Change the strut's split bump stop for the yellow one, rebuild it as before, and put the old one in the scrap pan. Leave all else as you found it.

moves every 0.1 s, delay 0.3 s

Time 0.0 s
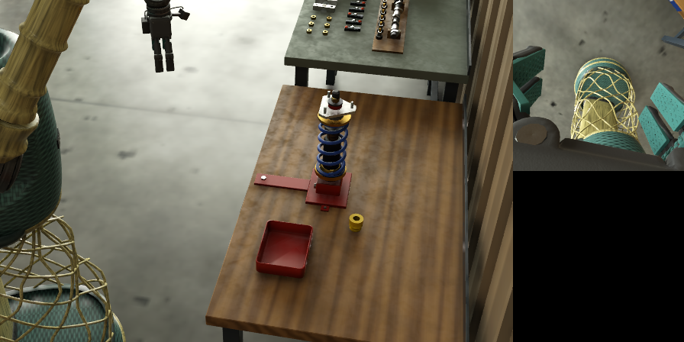C539 R430772717500600500518500402112e407655616

hold
B505500500
B516500500
B531500500
B543500500
B551500499
B554500499
B553500499
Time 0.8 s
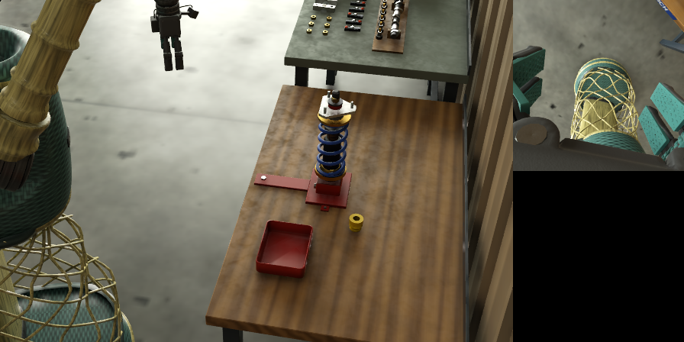C539 R442772720501600500518500402112e419655618

B545500500
B533500500
B517500500
hold
hold
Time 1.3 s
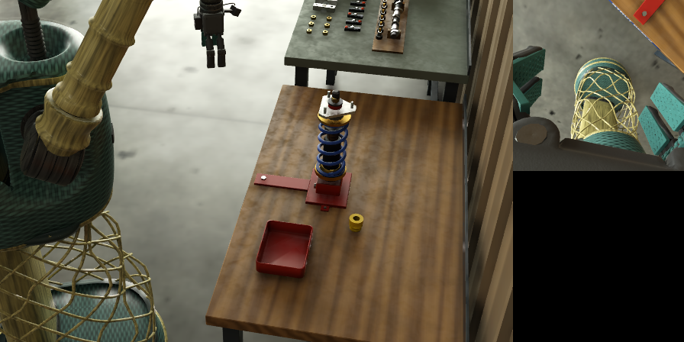C539 R468773724500600500518500402112e445655622

hold
hold
R513499495500504500460
R525497489500508500460
R536497484500511500460
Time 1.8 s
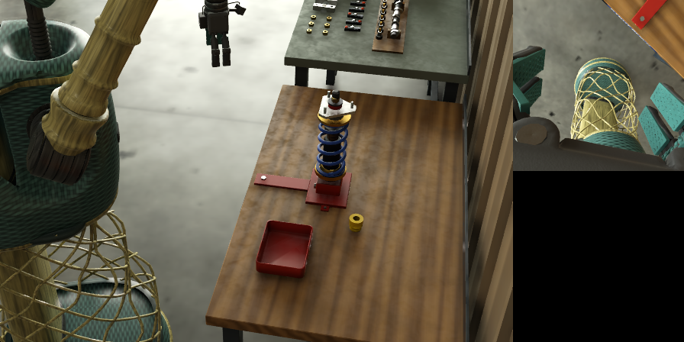C539 R469772724500600500518500402112e446655622

R544498481500513500460e510504489
R546498480500514500480e512505488
R547497480500514500500e510505490
R546497480499514499500e509505493
R546497481499514499500e509505494
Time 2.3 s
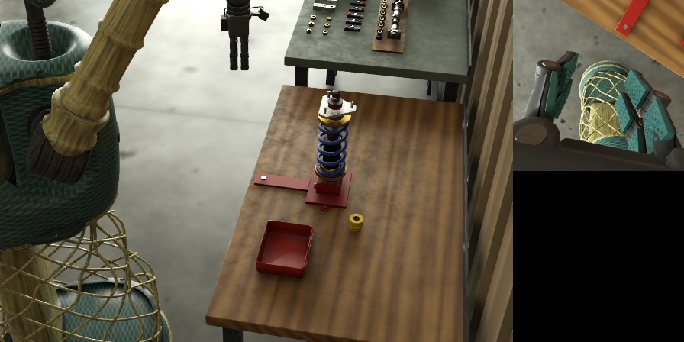C539 R488771716500600500497500400052e450656617

R546497480500514500500
R546497480500514500500
R546497480500514499500
R546497481499514499500e512509498
R546497481499514499500
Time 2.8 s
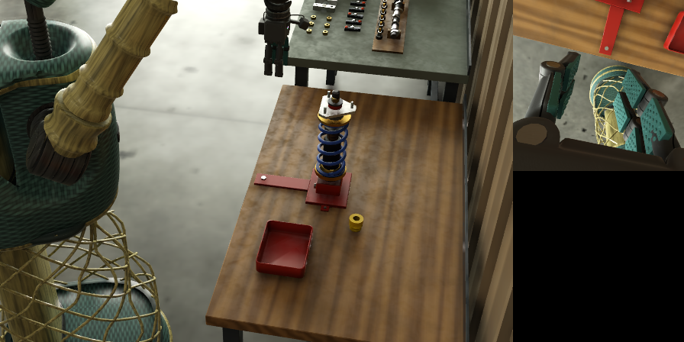C539 R514769705499600500470500405052e456660613

R546497480500514499500
R546497480500514499500
R544497482500513499500e515512501
R536498485499511500500e514512500
R527499489500508500500
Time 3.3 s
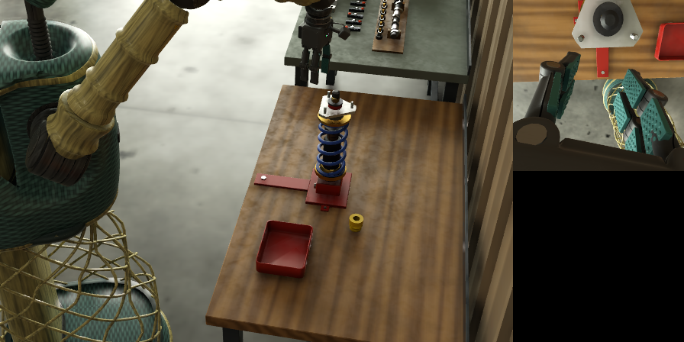C539 R540767694500600500446500416052e463666613

R514499494500504499500
hold
hold
hold
R497509501
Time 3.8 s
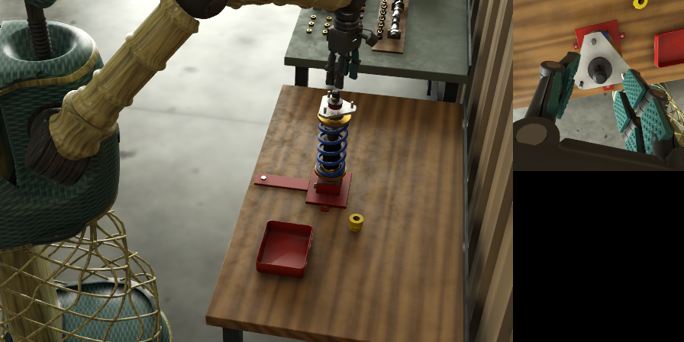C539 R552767688500600500436500424052e468670613

R494517501
R493521501
R494520501500501500500
R496518500
R499514500
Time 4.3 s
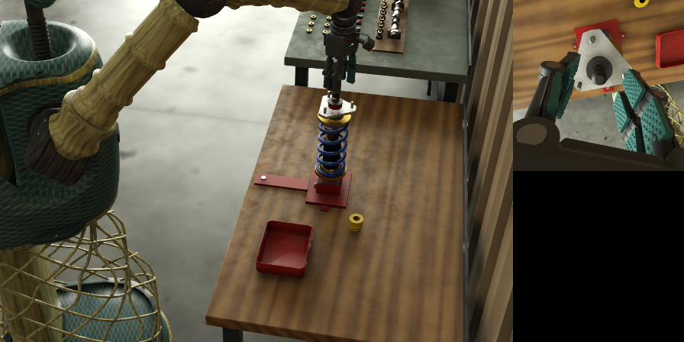C539 R550773689500600500436500423052e468670614

R500507500
hold
hold
R499500500500500500460
R500500500500500500460
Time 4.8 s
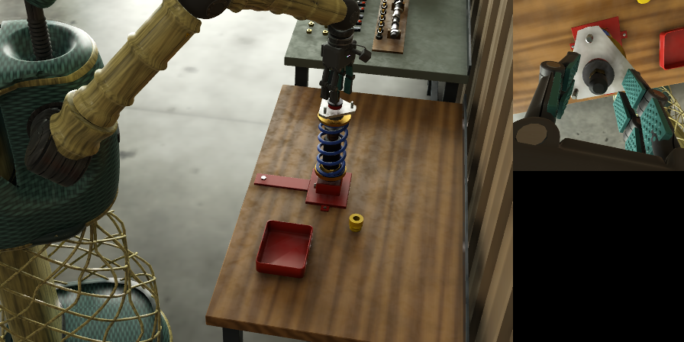C539 R550779689500600500435500424052e469671615

R500500500500500500460
R500500500500500500466
R499500500
hold
R499494500e500499497
R499483500e497496496
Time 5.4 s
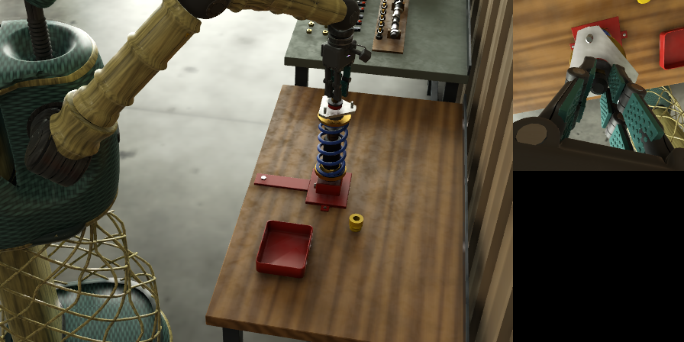C539 R550779689500600500435500424017e469671615

R498470499e491491495
R495463498e488488494
R488473495500501500500e485487491
R479489489499502500500e483485487
R471506484500502500500
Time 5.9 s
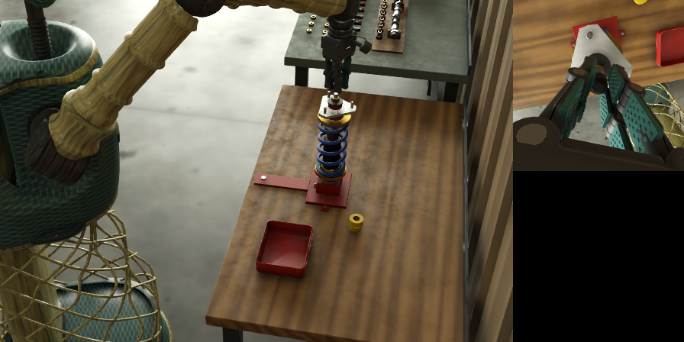C539 R549768688500600500435501424017e466668613

R464521481500502500500
R463534481500502501500
R466539482500503501500
R469542484e496498496
R472544485500502500500e501501499
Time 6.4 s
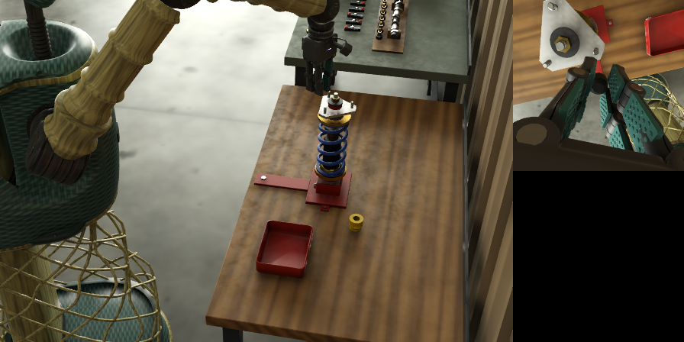C539 R534772681501600500433501426017e458661607

R476546487500503500500e505504505
R479548490e509506511
R482550491499502500500e512510515
R485552492500502500500
R487553493500502500500
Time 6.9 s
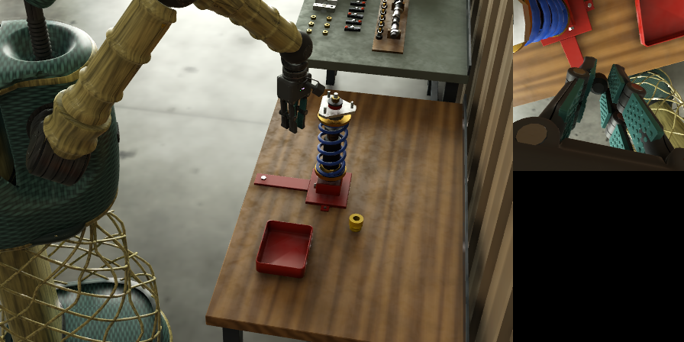C539 R518800672500600500429500430017e458661607

R490553495500503500500
R492553496e522523527
R493553498500502500500e523526527
R495554497500502500500e523529529
R497554498500503499500e523532530
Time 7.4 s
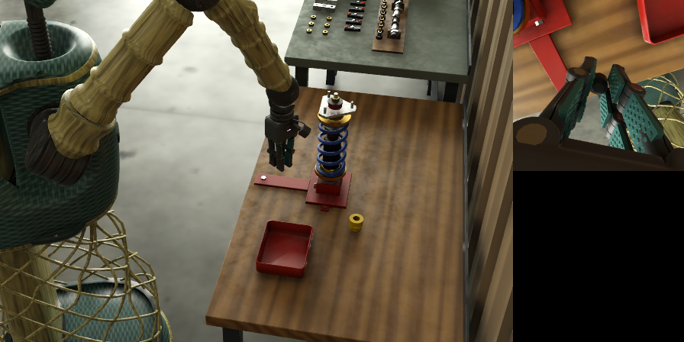C539 R512829669500600500426500433017e468671620

R498549499
R498541500
R499529500
R500518500500501500500
R500509500
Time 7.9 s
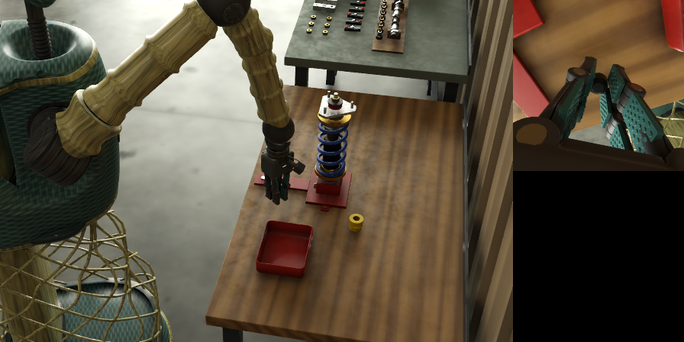C539 R510857668500600500423500436017e480688635

hold
hold
R500502500500500500523
hold
hold
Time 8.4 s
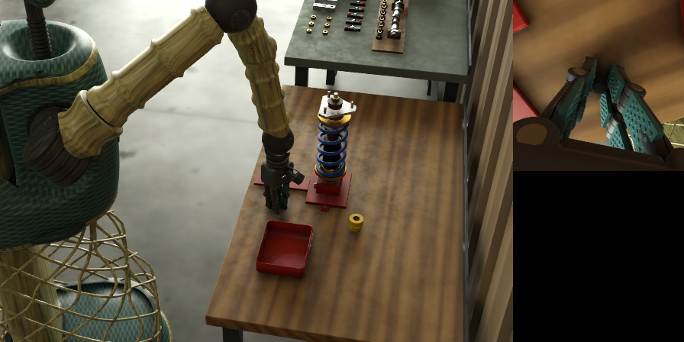C539 R510862668500600500423500436017e482692638

R500500501
hold
hold
R500492500
R500479500500501500500
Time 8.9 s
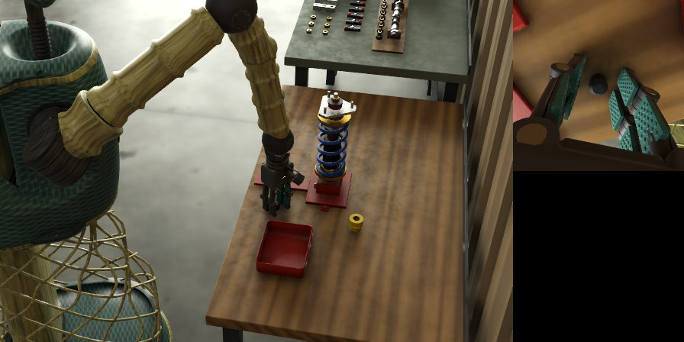C539 R510862668500600500423500436040e483692638

R500464500500504500500e484473483
R500453500500508500500e478467479
R501447501500511500500e473464479
R502445502500512500500e472465480
R503446502500513500500e471467481
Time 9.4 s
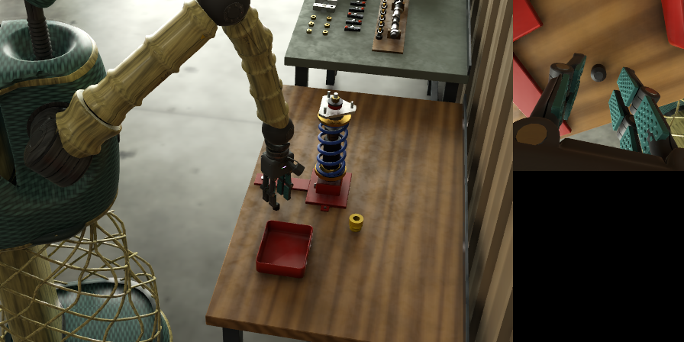C539 R510848668500600500419500441040e476681632

R504446503500513500500e471470482
R506446503500512501494
R508446504500512501500
R509447505500513500500
R512448507500513500500e474482493
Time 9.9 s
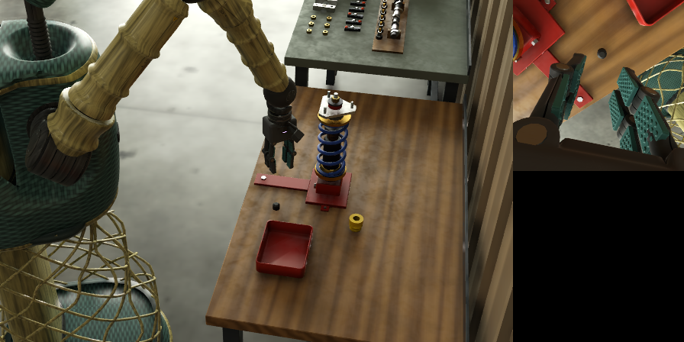C539 R512818669501600500407501462038e459663621

R515449509499512501500e480487494
R519451510500512501500e483490499
R524455512500512500500e488494505
R530460516500512500500e497500511
R537467520500513500500e506506517
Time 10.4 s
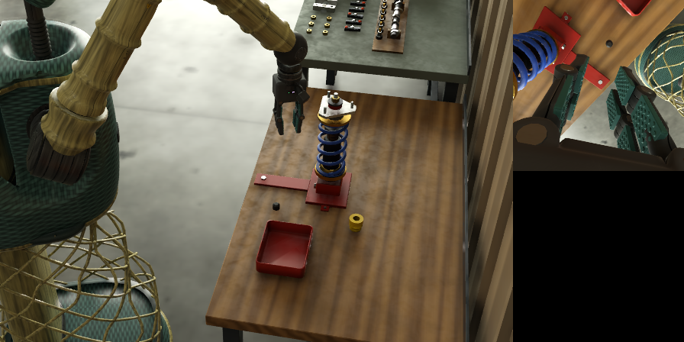C539 R519789673500600500401500485034e446654618

R542475522499513500500e514512522
R544484523499512500500
R543492523500511499500
R534505518500509499500
R521520511500507499500
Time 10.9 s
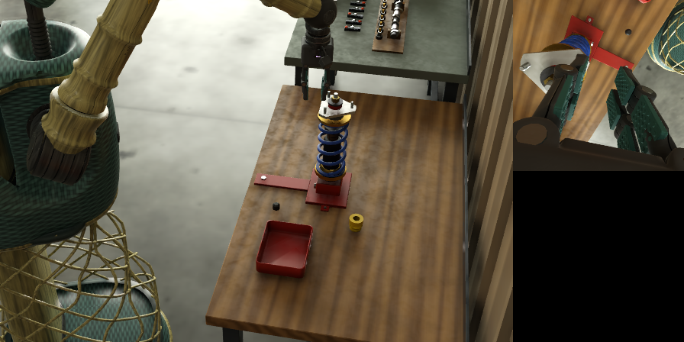C539 R539772683499600500400499509034e450658628

R510527505500504499500e515514509
R503526502
R500517500
R499507500
hold
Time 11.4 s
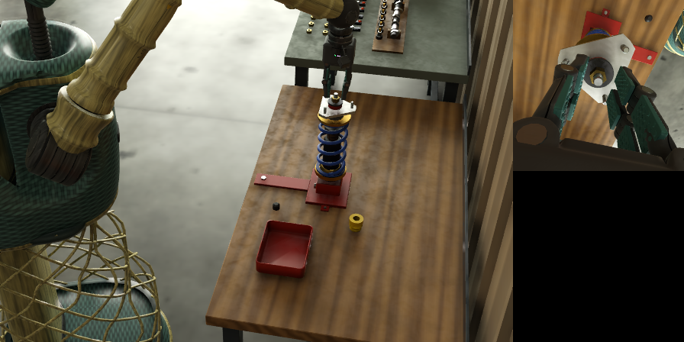C539 R550780689500600500402500520034e458667636

hold
hold
R500500500500501500466
hold
R500500500500500500500
hold
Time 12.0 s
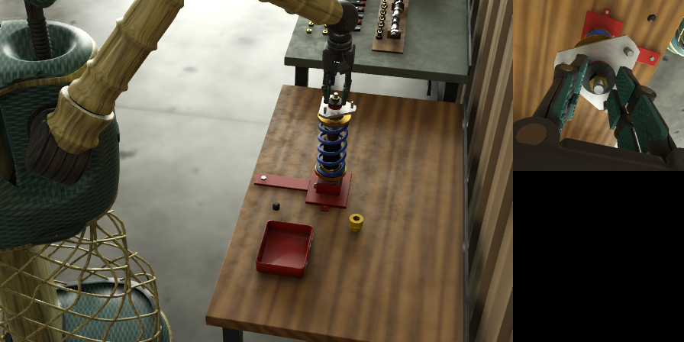C539 R550782689500600500402500521033e459667636

hold
hold
R500500500500488500500
R500500500500467500500
R500500500500453501500e518505468
R500500499500450501500
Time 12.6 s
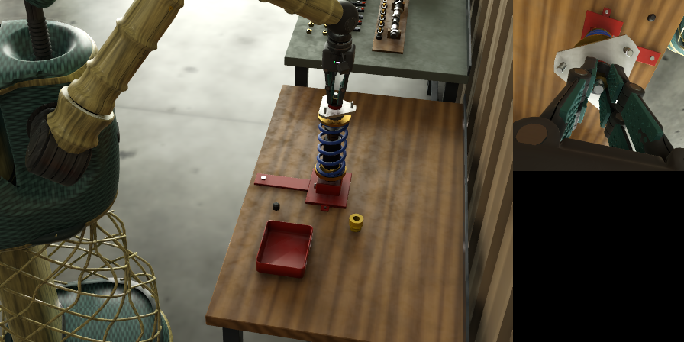C539 R550782689500600500402500518015e459667635

R500501499501449501500e521510464
R500501500501449501500
R500501500501449501500e521514467
R500501500500449501500
R500501500500449501500e520518470
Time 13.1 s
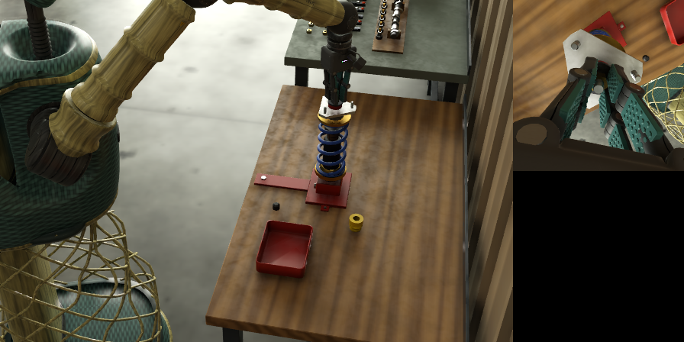C539 R549782689501600500424500435015e469671618

R500501500500449501500
R500501499501450501500
R500501499501449501500e519520474
R500501499500449501500
R500501499500449501500e517522479
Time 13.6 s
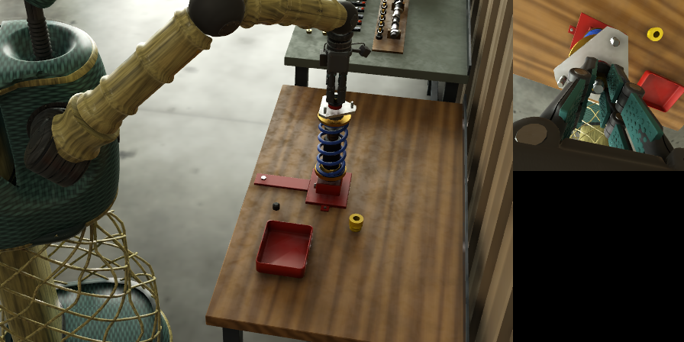C539 R549782689501600499502499400015e477678606

R500501500500449501500
R500502499500449501500e515522482
R500502499500450501500
R500502499500449501500e513522485
R500502499500449501500
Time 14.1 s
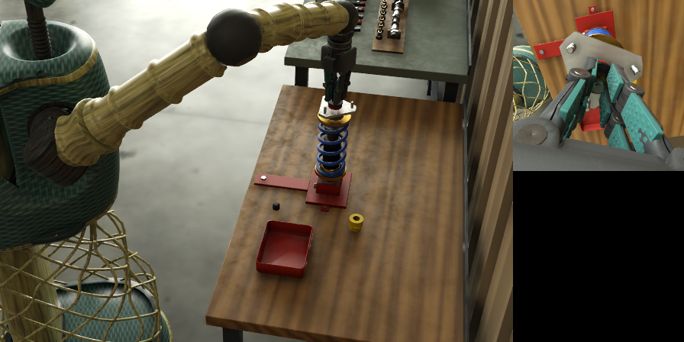C539 R549782689500600500589499454015e487691592

R500502499500449501500
R499502499500449501500e511521489
R499502499500449501500
R499502499500449501500e510520491
R499502499500449501500
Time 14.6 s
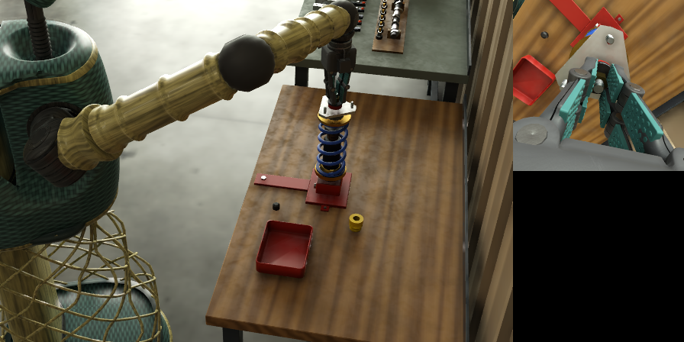C539 R549782689501600500588500548015e493701585

R499502499500449501500e508518493
R499502499500449501500
R499502499500461501500e506514496
R499502499500482501500
R499502499500495501500
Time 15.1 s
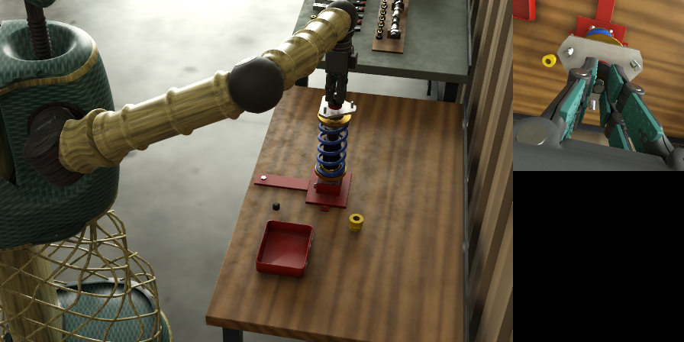C539 R550781689501600500509500600015e497710581

hold
hold
R499502499499501501514
hold
hold
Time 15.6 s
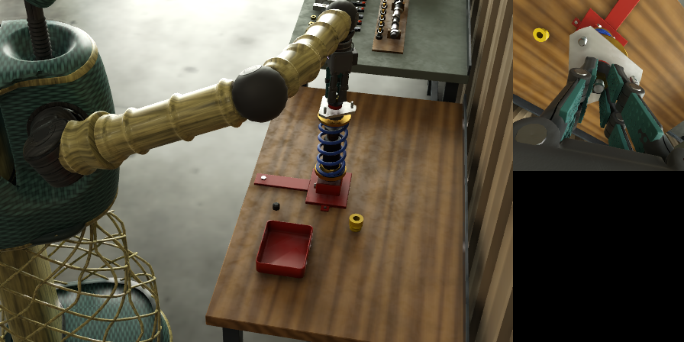C539 R550781689501600500482500598015e498712581

hold
R500500501500512500500
R500500501500534500500e496491503
R499500501500549500500
R499499501500553499500e492482506
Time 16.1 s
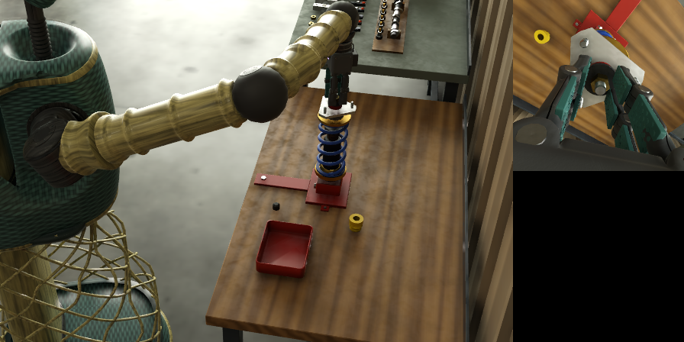C539 R549782689500600500486500599029e498712581

R499499500499553499500
R500499500500553500500e492483508
R500499500500554500500
R500500500500553500500e491482510
R499499501500553499500
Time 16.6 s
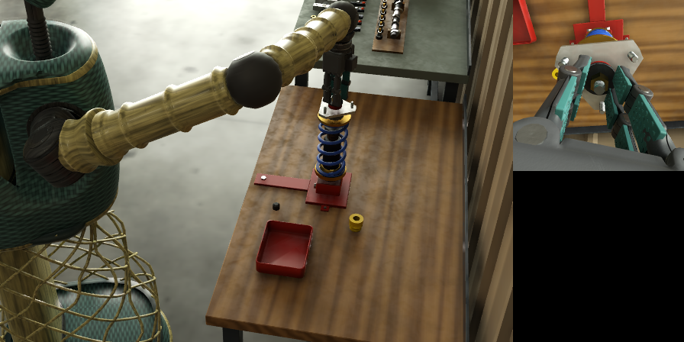C539 R549782689500600500570500571029e494702585

R499500500500553500500e489481512
R500499500500553500500
R501499500500554500500e488481515
R500499501499553500500
R499499500499553500500e486480518
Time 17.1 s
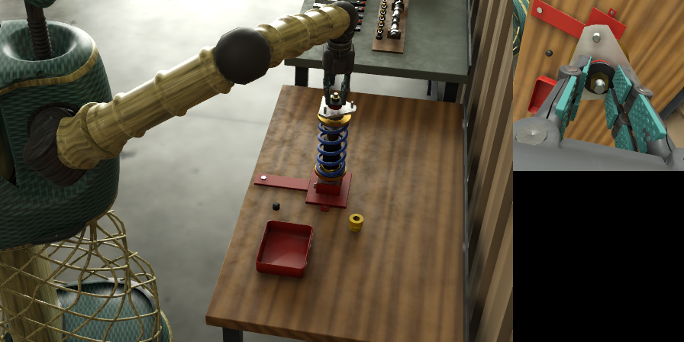C539 R549782689500600500597500477029e488691591

R499499501500553499500
R499500500500553499500e484481521
R500499500500553500500
R500499500500553500500e483482525
R500499500499553500500
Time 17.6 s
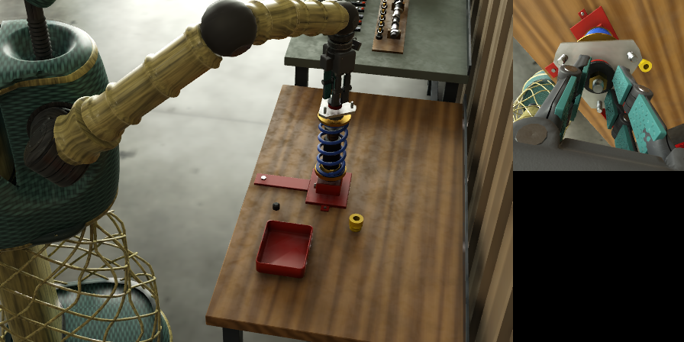C539 R549782689500600500531500405029e480681602

R499499500499553500500e482484529
R500499501500553499500
R500500500500554499500e481488531
R500499500500554500500
R499499500500553500500
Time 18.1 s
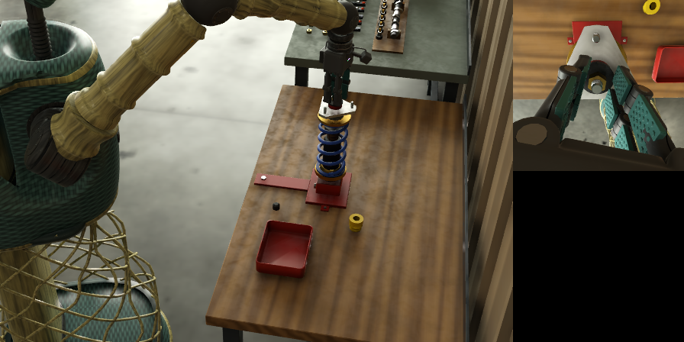C539 R549782689500600500435500424029e469671617

R500499501500548500500e482493532
R500500501499540500500
R500500500499530500500
R499500500500518499500e494499510
R499500500500509499500
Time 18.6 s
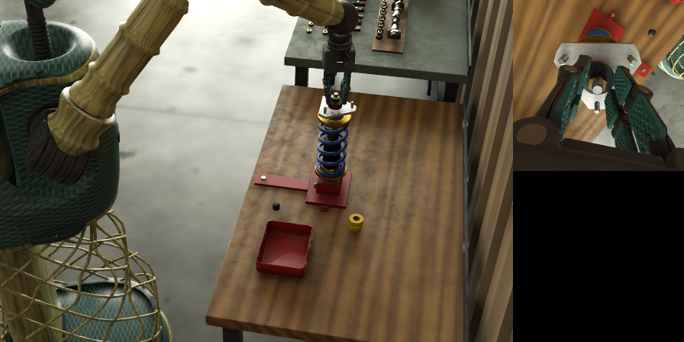C539 R549782689500600500401500511029e460667635

R500500499500503500500
hold
hold
R500500500500499500471
hold
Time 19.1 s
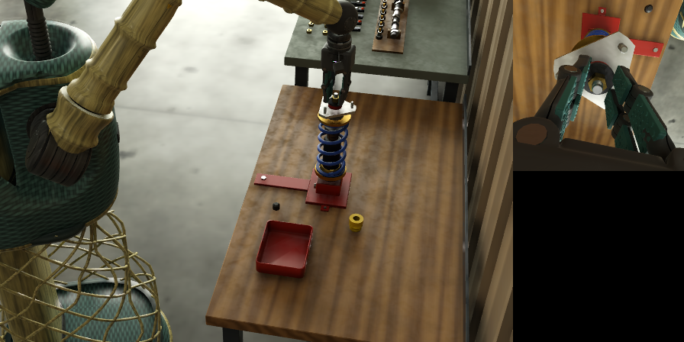C539 R549782689500600500406500535029e458667637

R500500500500500500500
hold
hold
hold
R499500499500488500500
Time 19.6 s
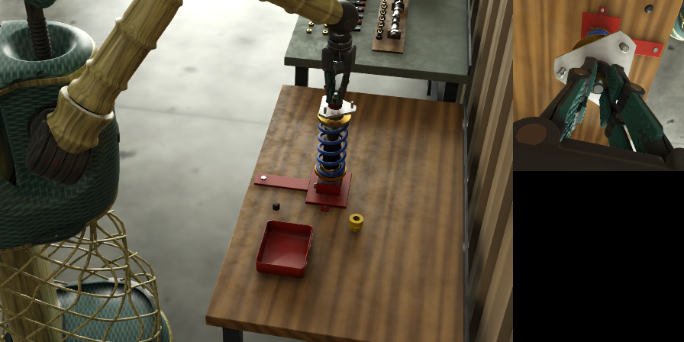C539 R550782689500600500406500535015e458667637

R499500499500467500500
R499500499500452500500e518504468
R499500499500448501500
R499500499500447501500e522509463
R499500500500447501500
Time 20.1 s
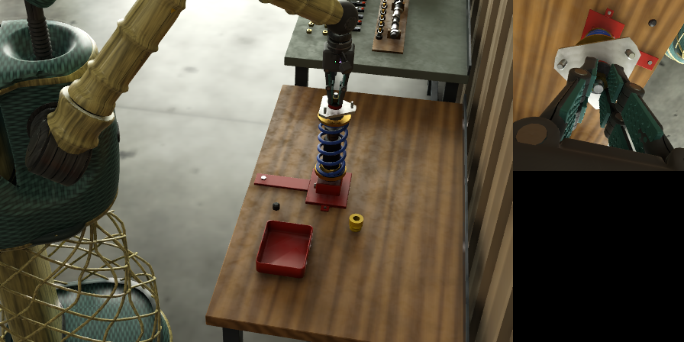C539 R550782689501600500400501493015e462668630

R499500499500446501500
R499500499500446501500e521516466
R499500499500447502500
R499500499500447502500
R499500499500447501500e520520472
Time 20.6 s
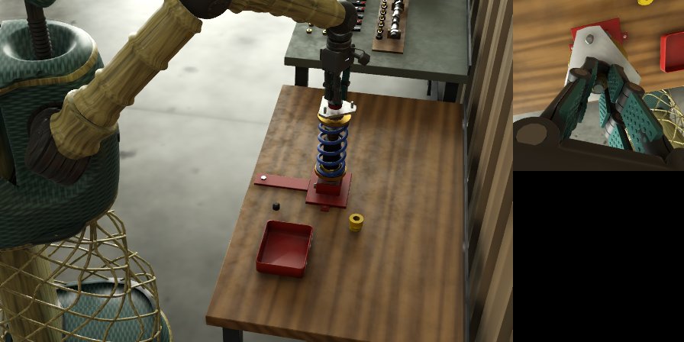C539 R549782689501600499453500412015e472673612

R499500500500447501500
R499500499501446501500
R499500499501447501500e517522477
R499500499500447501500
R499500499500447501500e516523481
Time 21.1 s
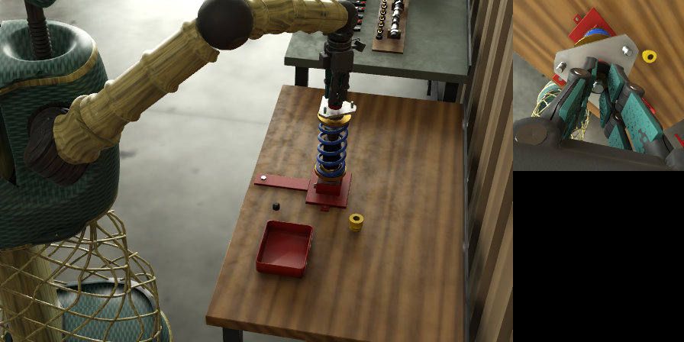C539 R549782689501600500549499413015e482683598

R499500500500447501500
R499500500500446501500e514523485
R499500500500446501500
R499500499500447501500e512522487
R499500500500447501500
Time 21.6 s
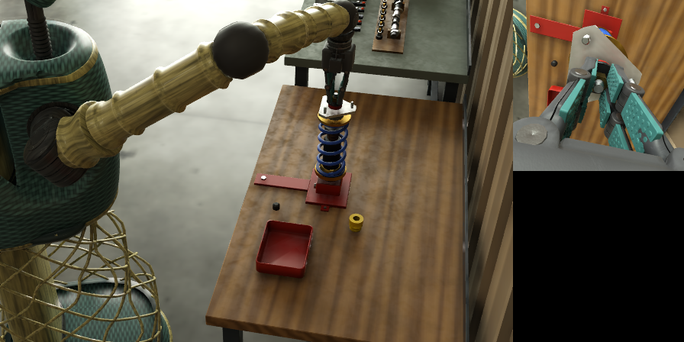C539 R549782689501600500600499496015e490695589

R499500500500448501500
R499500500500447501500e510520491
R499500500500447501500
R499500500500447501500e509520493
R499500500500447501500
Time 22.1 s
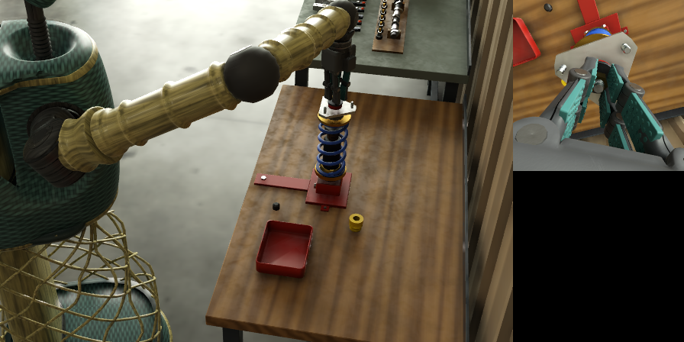C539 R549781689501600500557500582015e495705583

R499500500500459501500
R499500500500481501500
hold
hold
R499500500500500501514
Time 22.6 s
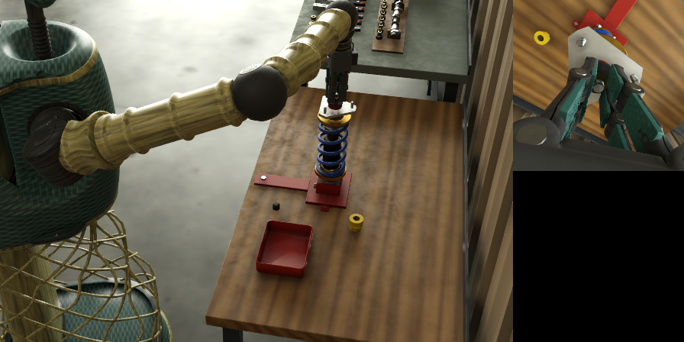C539 R550781689501600500483500599015e498712581

hold
hold
hold
R500500500500504500500e501502500
R500500500500523500500e498496501
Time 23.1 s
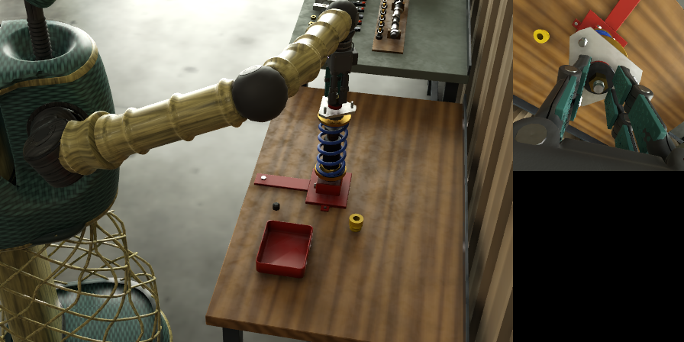C539 R549781689500600500483500599029e498712581

R500500500500543500500
R499499501499552499500e493483506
R499499501499553499500
R499500500500553500500e492483507
R500499500500554500500
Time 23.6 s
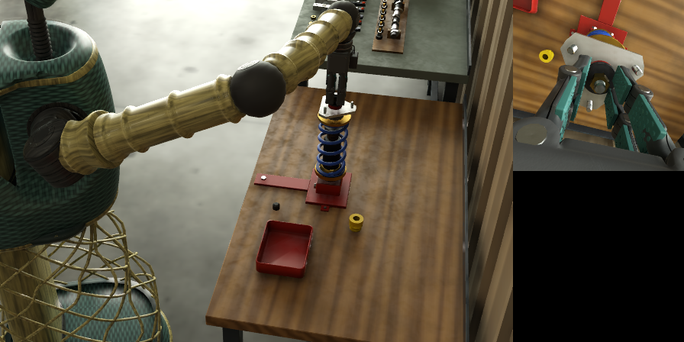C539 R549781689500600500537500593029e496708582

R500499500500553500500e491482509
R500499501500553499500
R500500500500553499500e489481511
R499499500500553500500
R499500500500553500500e489481514
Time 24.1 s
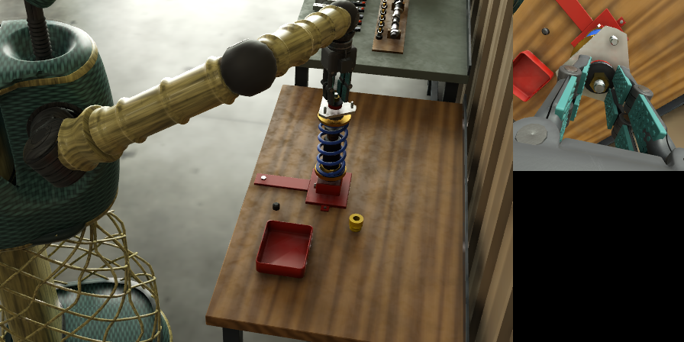C539 R549782689500600500598500517029e491697587

R500499500499553500500
R500499500499553500500e487480517
R500499500500554500500
R500500500500553500500
R500500500500553499500e484481522
